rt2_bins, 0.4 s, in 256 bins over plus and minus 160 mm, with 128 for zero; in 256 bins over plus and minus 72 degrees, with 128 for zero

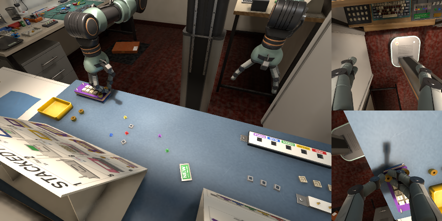R 376 -274 47, 0 1 -100, 96 -28 0, 5, tips 0 -11 145, 12 10 146, -12 13 146. L 173 264 62, -1 -1 -100, -13 -99 1, 126, tips 0 75 145, 12 -74 147, -12 -74 147. Base. Camera 757 151 471, -61 -27 -75, -37 93 -3

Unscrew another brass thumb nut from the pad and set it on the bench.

0 128 126 128 128 128 215 255 128 128 128 128 128 128 128 128 128 128 128 128 128 128 128 0 128 128 128 128 128 128 128 128 128 128 128 128
